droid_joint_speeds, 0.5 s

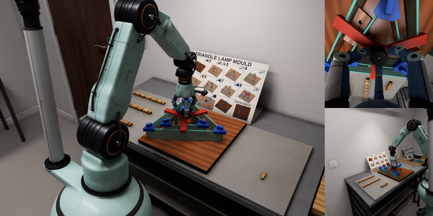R joints -1 20 110 0 44 -160, 443 6 120, 0 0 -100, -94 34 0, 44, tips 0 -29 146, 27 15 147, -26 15 147. Torso joints 291. Base. Camera -403 -551 756, 66 54 -52, 61 -79 -5

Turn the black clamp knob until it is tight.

[0.00, 0.00, 0.00, 0.00, 0.00, -0.05, 0.87, 0.000, 0.018, -0.004, -0.021, -0.012, -0.007, 0.020, -0.012, -0.006, 0.000, 0.000, 0.000, 0.000]
